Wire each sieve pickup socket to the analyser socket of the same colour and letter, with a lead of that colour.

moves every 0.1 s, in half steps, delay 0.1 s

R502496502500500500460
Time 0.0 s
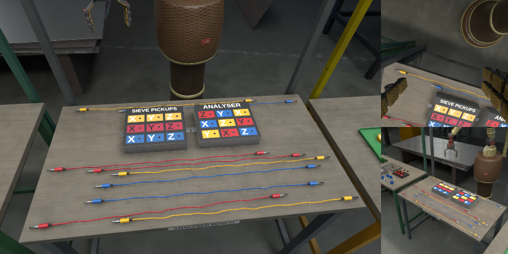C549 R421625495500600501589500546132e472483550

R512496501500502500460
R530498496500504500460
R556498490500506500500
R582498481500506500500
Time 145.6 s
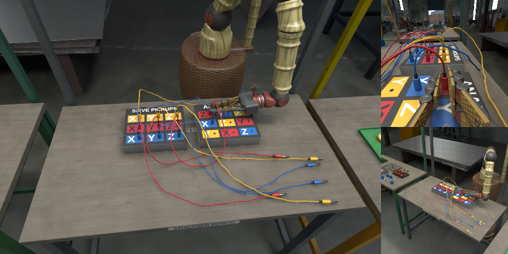C549 R529682435402517490490500600013e580571469

R498512502500500492500
R498508502499500494500
R498502502499500496500
R498500502500500498511
hold
R498498502498500498500
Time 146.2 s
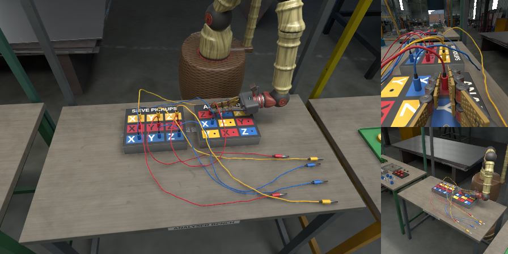C549 R529682435402517490490499600013e580571469

hold
hold
hold
R497498503
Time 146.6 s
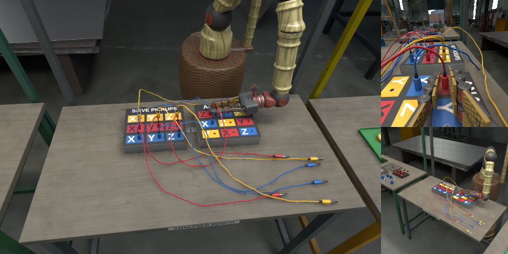C549 R529682435402517490490500600020e580571469

hold
R507494504500500498500
R525490506501500496500
R540480505501500488500
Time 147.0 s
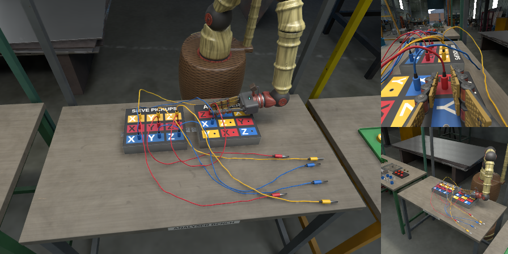C549 R530682435402518490490500600024e580570470

R546470506501500476500
R551460501503502468500
R554460496504504464500
R562466481502504462500
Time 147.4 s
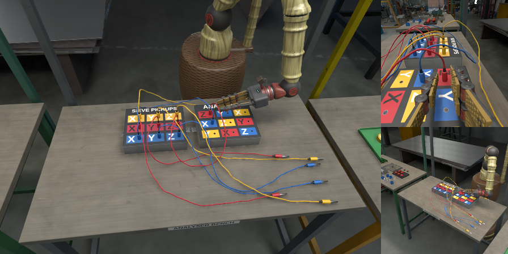C549 R540676436406532491490500600024e579559478

R569472468502502462500
R575476459504502462500
R578478454504502462500
R577480449502504462500
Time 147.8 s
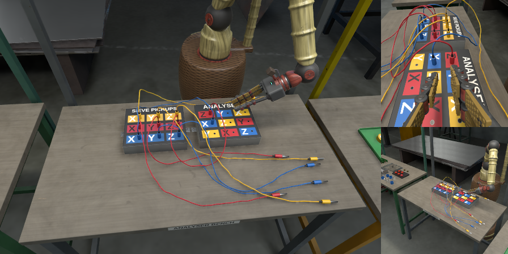C549 R554671430418557493492500600024e574548486

R577482448502504462500
R577484448502502462500
R577488448502502462500
R577492449501502459500
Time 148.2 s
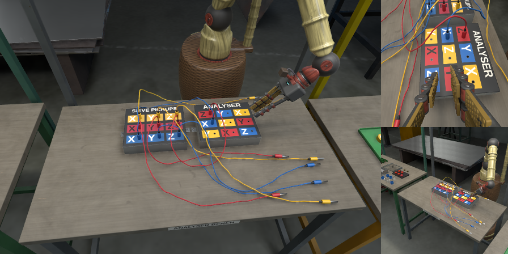C549 R571667419437577497494500600024e571544486

R577494449501502459500
R577498449500502461500
R577502449500502461500
R577508449500502461500
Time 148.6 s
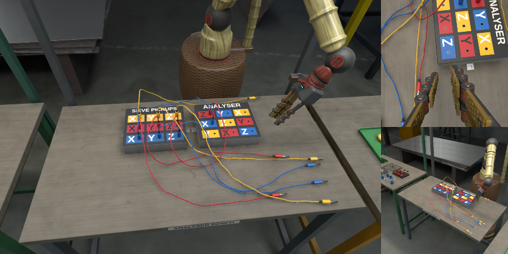C549 R588666408461592499496500600024e570544483

R575510449500502461500
R574514451501502459500
R574518453501502459500
R568524454500502463500
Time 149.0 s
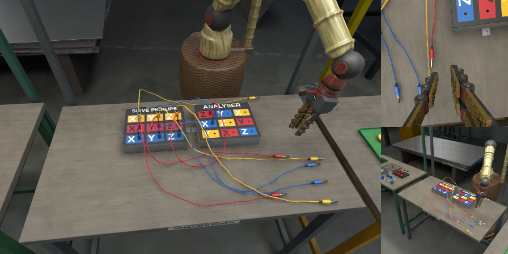C549 R605669397487599500497500600024e570547477

R562534459500502465500
R548538468500502471500
R531534478500502480500
R519522488499500485500
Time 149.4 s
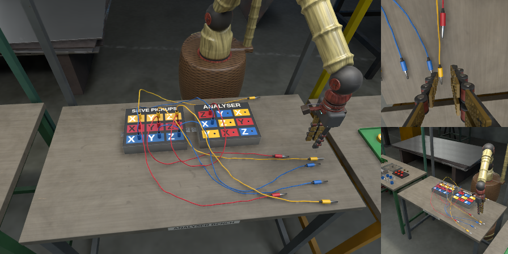C549 R619676388511599501498499600024e571553469

hold
R498502502
hold
hold
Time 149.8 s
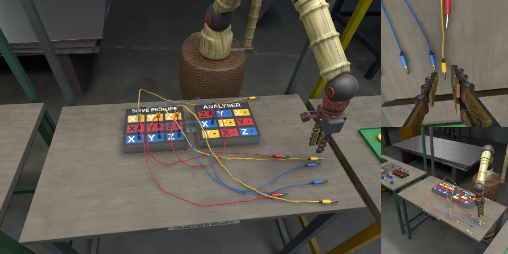C549 R622679386517599500498500600024e571556467

hold
hold
R497498503
hold
R497496503
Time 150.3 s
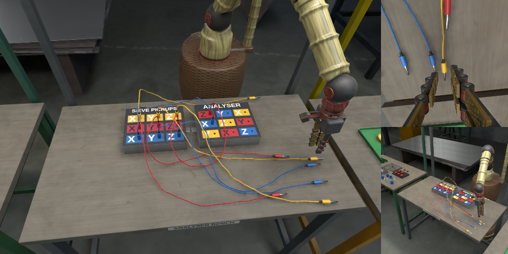C549 R622679386517599500498500600024e571556467

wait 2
R497510503
R499526504500498500497
R499542504500496500500
R500550502500496500496
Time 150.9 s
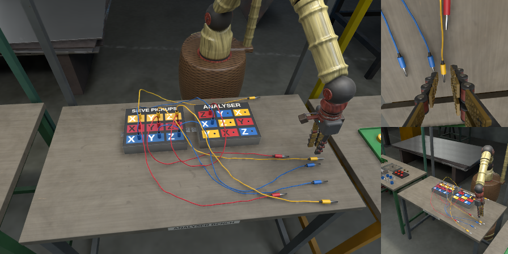C549 R622682387517599501498500600024e571557466

R499550504
R497544503
R498532502
R498520502498498500480
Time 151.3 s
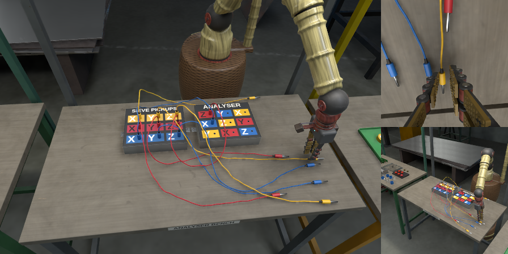C549 R622694387517599501496499600020e573563462

R498510502
R498504502
hold
hold
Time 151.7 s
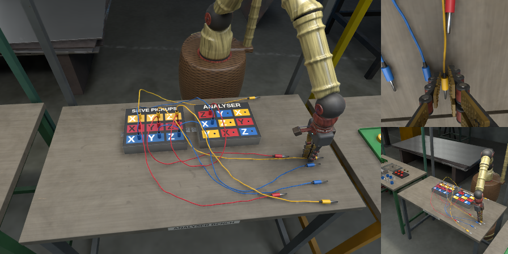C549 R622697387517599501495500600013e574564461

R493484503501500504500
R487466503500500508500
R475444501498500518500
R460434503498500528500
